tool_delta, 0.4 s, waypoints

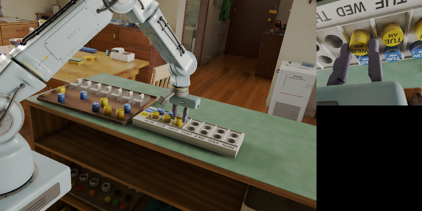R 99 409 869, 0 100 0, -89 0 46, 29. Base. Camera 469, 3 39 92, 100 -8 0

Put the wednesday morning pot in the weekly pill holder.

R500500511500500500496
